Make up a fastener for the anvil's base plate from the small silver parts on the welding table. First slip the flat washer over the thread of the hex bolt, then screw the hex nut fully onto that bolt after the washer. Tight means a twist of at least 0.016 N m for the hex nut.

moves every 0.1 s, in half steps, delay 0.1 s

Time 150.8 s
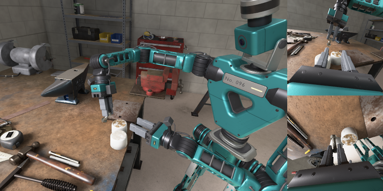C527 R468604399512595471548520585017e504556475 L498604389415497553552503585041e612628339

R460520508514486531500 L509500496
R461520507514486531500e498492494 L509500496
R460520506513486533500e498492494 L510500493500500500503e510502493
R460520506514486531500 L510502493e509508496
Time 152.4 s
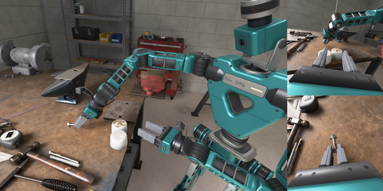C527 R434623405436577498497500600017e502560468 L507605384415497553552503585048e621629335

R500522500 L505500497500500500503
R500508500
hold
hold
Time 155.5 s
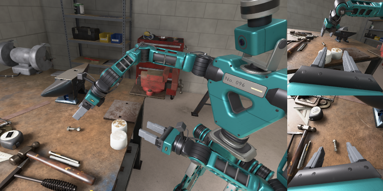C527 R437605405436577498497500600070e503553472 L508605383415497553552503585051e621630334

done
